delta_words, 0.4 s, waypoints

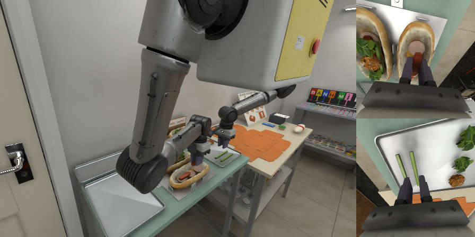R 261 441 793, 0 100 0, -67 0 75, 19. L 101 432 624, 0 100 0, 66 0 -75, 17. Camera 514, 1 35 94, 100 -4 0

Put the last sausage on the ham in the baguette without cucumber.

R right 1 down 26 away 1 tipaway 0 L down 19 close 3
